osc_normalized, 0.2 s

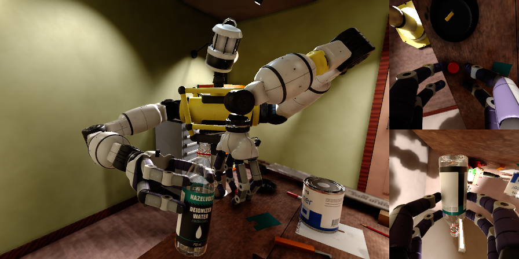R 891 62 166, 50 86 2, -84 49 -23, 64, tips 30 -45 234, 29 45 234, -29 46 234, -29 -45 234. L 618 147 26, 0 0 -100, 73 68 0, 53, tips 29 40 235, 29 -39 235, -29 -39 234, -29 39 235. Camera 1294 171 396, -95 -25 -19, -26 97 0

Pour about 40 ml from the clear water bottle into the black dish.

[0.000, 0.001, 0.000, 0.000, 0.000, 0.000, 0.51, 0.000, 0.000, 0.000, 0.000, 0.000, 0.000, 0.000, 0.000, 0.000, 0.000, 0.000, 0.000, 0.004, 0.005, 0.110, 0.000, 0.000, 0.000, 0.47, 0.000, 0.000, 0.000, 0.000, 0.000, 0.000, 0.000, 0.000, 0.000, 0.000, 0.010, 0.000]
